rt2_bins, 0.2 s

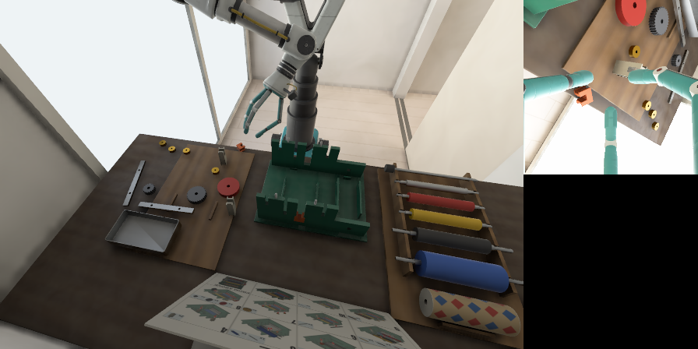R 512 -140 112, 50 -45 -74, 5 -84 55, 46, tips 0 -29 199, 25 15 200, -25 15 199. Base. Camera 1109 58 644, -61 -17 -77, -22 97 -4

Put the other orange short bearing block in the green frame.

0 114 120 111 89 144 162 188 128 128 128 128 128 128 128 128 128 128 128 128
